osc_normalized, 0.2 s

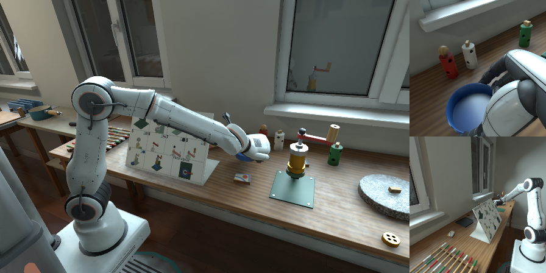R 570 -393 878, 53 41 -74, 61 -79 -1, 72, tips 21 3 177, 21 128 178, 9 64 89, -14 60 80, -31 59 72. Base. Camera -248 -620 1397, 78 42 -46, 44 -89 -7

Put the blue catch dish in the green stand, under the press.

[-0.266, -0.055, 0.059, 0.002, -0.003, -0.079, 0.17, 0.000, 0.000, 0.000, 0.000, 0.000, 0.000, 0.000, 0.000, 0.000, 0.000, 0.000, 0.000, 0.000, 0.000, 0.000, 0.000, 0.000, 0.000]
